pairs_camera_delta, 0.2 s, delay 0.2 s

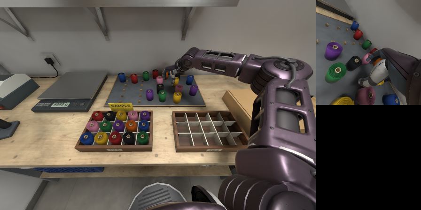R 60 -141 608, -7 63 78, -56 -67 49, 54, tips 12 6 104, 20 73 105, 5 72 105, -8 33 55, -18 33 50. Base. Camera 462, 0 -68 -73

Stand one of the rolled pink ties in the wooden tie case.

position x=-42 y=-58 z=+59 rotation rx=-0.1 ry=+12.5 rz=+11.6 grip=-1 thumb thumb_x=+0 thumb_y=+0 thumb_z=+0 index index_x=+0 index_y=+0 index_z=-1 middle middle_x=+0 middle_y=-1 middle_z=+0 ring ring_x=+0 ring_y=+0 ring_z=+0 little little_x=+0 little_y=+0 little_z=+0 | base forward=+0 left=+0 turn_left=+0.0
